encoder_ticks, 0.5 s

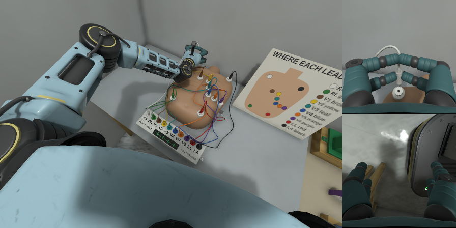R joints -43 7 0 59 -164 19 75, -51 -291 429, -5 0 -100, -5 100 0, 112, tips 19 -66 131, 19 66 131, -19 66 131, -19 -66 131. L joints 91 20 -124 80 -11 -55 -143, 716 84 965, 99 -11 -10, -11 -99 -1, 0, tips 19 5 108, 19 -6 108, -19 -10 107, -19 11 108. Torso joints 677. Base. Head 20 62. Camera 112 21 1358, 44 16 -88, 33 -94 0
1554,2123,2053,2718,188,2261,2903,112,19,-66,131,19,66,131,-19,66,131,-19,-66,131,3081,2277,632,2959,1921,1424,418,0,19,5,108,19,-6,108,-19,-10,107,-19,11,108,677,0,0,2048,2270,2753

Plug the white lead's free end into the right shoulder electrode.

1554,2123,2053,2718,188,2261,2903,112,19,-66,131,19,66,131,-19,66,131,-19,-66,131,3063,2313,618,2946,1746,1491,530,0,19,-5,100,19,8,96,-19,3,96,-19,-4,96,677,0,0,2048,2269,2753
